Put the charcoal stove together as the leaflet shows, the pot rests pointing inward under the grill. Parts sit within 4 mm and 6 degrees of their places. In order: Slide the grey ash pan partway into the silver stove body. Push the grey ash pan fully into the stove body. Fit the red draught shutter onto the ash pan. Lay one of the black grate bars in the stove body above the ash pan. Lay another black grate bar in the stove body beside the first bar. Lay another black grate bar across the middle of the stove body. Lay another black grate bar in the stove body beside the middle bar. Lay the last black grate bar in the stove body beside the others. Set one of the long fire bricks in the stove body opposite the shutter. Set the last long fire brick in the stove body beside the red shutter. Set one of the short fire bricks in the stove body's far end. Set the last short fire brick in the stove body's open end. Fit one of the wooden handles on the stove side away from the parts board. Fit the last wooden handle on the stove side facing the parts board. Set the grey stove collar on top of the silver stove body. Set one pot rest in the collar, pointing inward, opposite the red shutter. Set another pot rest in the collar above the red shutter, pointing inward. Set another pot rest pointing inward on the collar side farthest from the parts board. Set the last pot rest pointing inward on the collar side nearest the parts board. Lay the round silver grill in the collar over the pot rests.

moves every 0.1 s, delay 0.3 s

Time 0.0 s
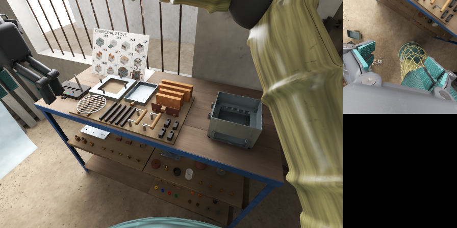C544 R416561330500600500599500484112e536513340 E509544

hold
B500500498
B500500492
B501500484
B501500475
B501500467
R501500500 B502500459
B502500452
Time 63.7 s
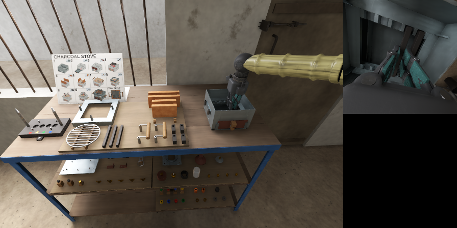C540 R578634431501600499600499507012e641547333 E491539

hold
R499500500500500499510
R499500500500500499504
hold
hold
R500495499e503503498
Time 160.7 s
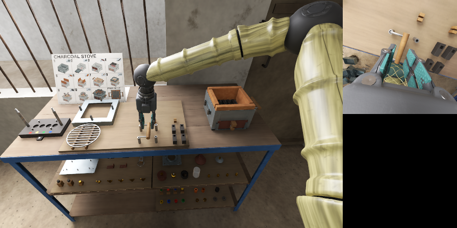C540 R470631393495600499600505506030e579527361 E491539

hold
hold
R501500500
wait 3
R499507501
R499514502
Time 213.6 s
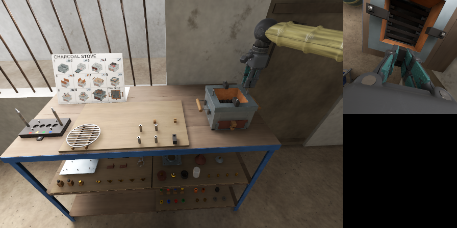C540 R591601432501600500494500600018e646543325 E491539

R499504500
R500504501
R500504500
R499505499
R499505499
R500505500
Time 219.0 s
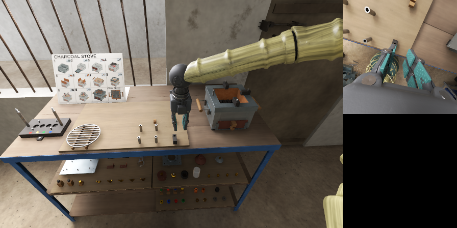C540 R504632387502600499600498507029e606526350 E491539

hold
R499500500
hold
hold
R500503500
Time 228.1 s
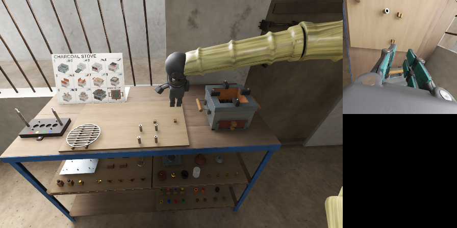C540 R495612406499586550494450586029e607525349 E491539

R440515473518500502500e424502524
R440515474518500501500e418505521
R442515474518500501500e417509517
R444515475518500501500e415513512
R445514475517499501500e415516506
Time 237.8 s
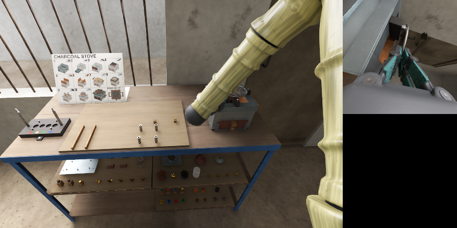C540 R560607417567508574505400507005e570497344 E491539

R501506500
hold
R499500499
R495499495499500500500
R492499491
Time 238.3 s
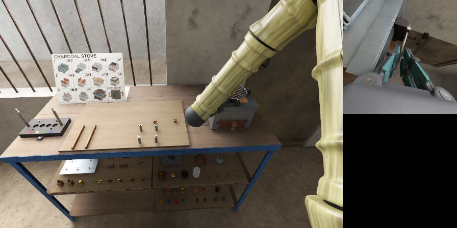C540 R560610417568508573505400507013e570499346 E491539

R488498487
R486497485
R486495485
R486492485e494495497
R486486485e497491493
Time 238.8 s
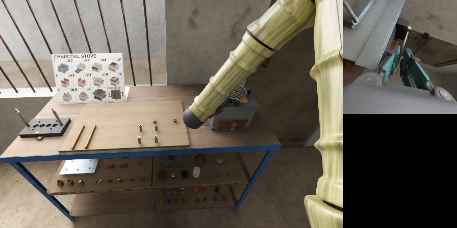C540 R556610413567509573505400508013e567498345 E491539

R487482486
R490483490
R494488494
R498495498
hold
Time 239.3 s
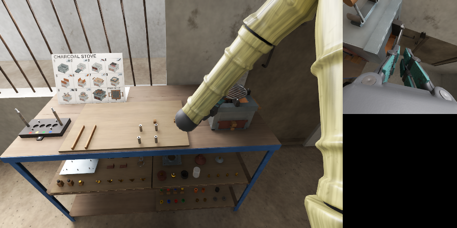C540 R549604406567509573505400508013e565494342 E491539

hold
hold
R496494496500500500537
R492488492
R487479485e480478480
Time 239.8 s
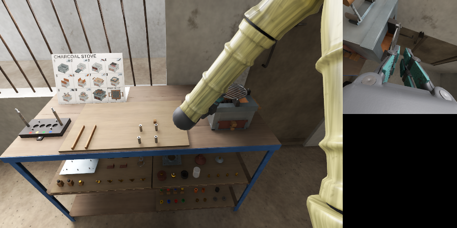C540 R548601404568509573505400508013e565492340 E491539

R483473481e474471473
R481471480e483475473
R484475482e494482479
R491483488e498488485
R495489493e499493491
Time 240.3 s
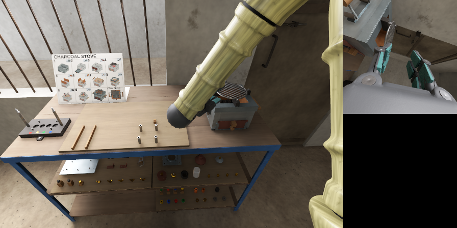C540 R541590397567509573505400508050e558481330 E491539

R496495497
hold
hold
hold
hold
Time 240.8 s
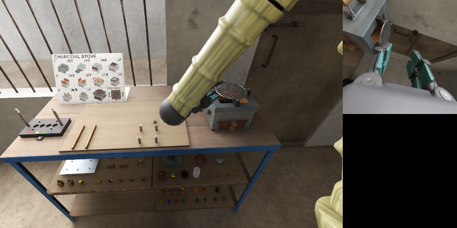C540 R538585393568509573505400508050e557477325 E491539

hold
hold
hold
hold
hold
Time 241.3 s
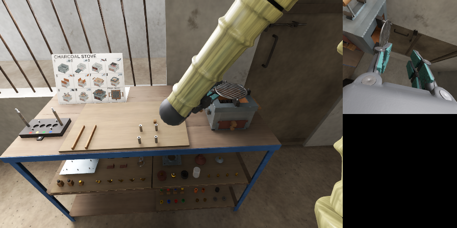C540 R538585393568509573505400508050e557477325 E491539

hold
hold
hold
hold
hold
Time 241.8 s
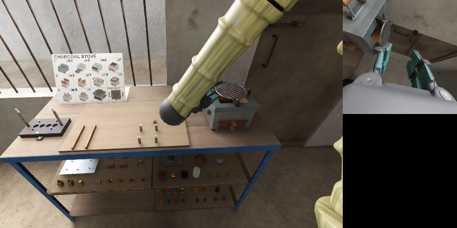C540 R538585393568509573505400508050e557477325 E491539

done
